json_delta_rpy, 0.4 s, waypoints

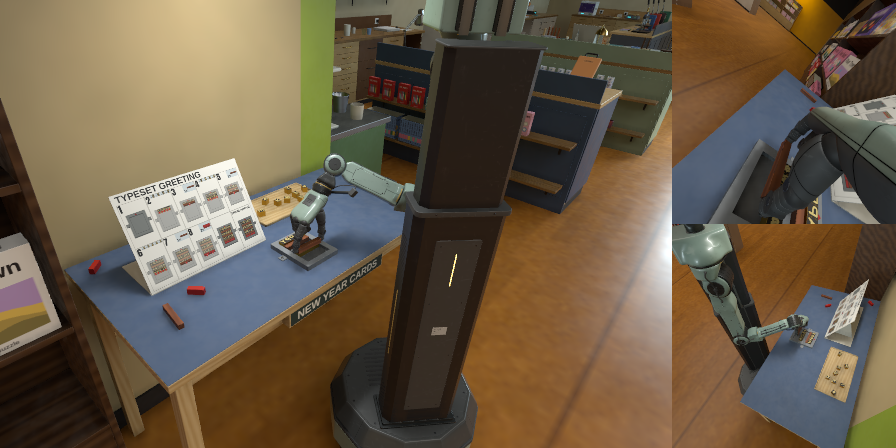R 77 384 66, -2 3 -100, -64 76 3, 66, tips 20 -2 149, 20 113 150, 8 54 76, -13 51 67. Base. Camera -1082 460 835, 85 -12 -51, -11 -99 4

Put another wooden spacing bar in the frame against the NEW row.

{"arm": {"position": {"x": 17.5, "y": -14.3, "z": -10.6}, "rotation": {"roll": -0.8, "pitch": -0.8, "yaw": 0.5}, "grip": 0.45, "thumb": {"thumb_x": -0.2, "thumb_y": 13.2, "thumb_z": 2.0}, "index": {"index_x": -0.2, "index_y": -12.6, "index_z": 1.9}, "middle": {"middle_x": 0.0, "middle_y": 0.1, "middle_z": 0.0}, "ring": {"ring_x": 0.0, "ring_y": -0.4, "ring_z": 0.7}}, "base": {"forward": -0.2, "left": -0.1, "turn_left": 0.0}}
